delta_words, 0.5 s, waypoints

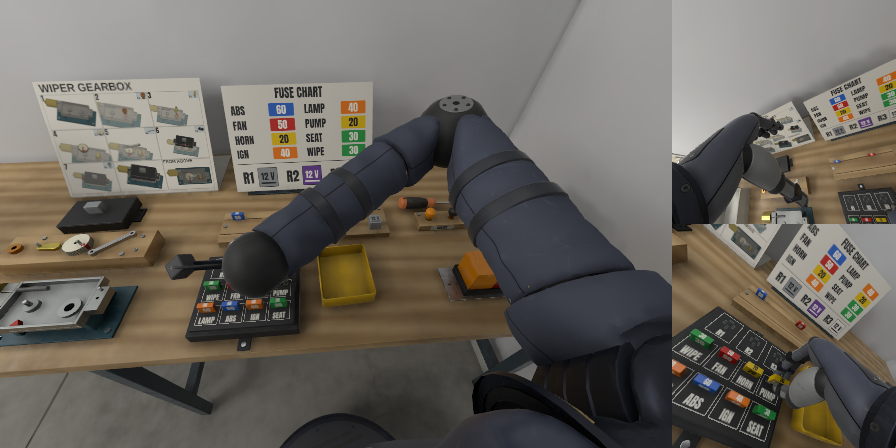R -111 438 274, -1 100 2, -6 -2 100, 4, tips 15 35 124, 24 53 126, 8 54 125, -11 43 56, -22 42 51. L -240 -16 404, 0 100 0, 34 0 -94, 96, tips 15 12 123, 21 -106 124, 4 -106 125, -13 -107 122, -28 -104 102. Base. Head -20 47. Camera 508, 0 73 68, 100 0 0

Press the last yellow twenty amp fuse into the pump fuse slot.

R down 11 away 3 tipnear 2 cw 2 close 4t502518494i498490496m498491495r500500500l501500500 L right 0 B500500500
